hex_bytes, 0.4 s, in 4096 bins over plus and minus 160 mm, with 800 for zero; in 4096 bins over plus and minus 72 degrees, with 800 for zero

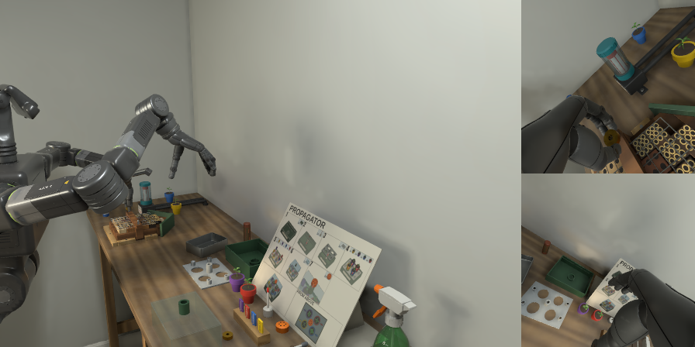R -210 330 1301, 0 100 0, 93 0 37, 96, tips 15 -12 123, 21 106 124, 4 106 125, -13 107 122, -28 104 102. L -581 621 1862, 0 100 0, 34 0 -94, 19, tips 17 -28 124, 25 -62 126, 6 -63 125, -10 -43 56, -22 -41 51. Base. Camera 713, 0 25 97, 100 1 0

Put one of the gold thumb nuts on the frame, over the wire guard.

8008008008008008000008008008008008008008008008008008008008008008007FB8028278008008A4F65800800800800800800800800800800800800800800800800800800
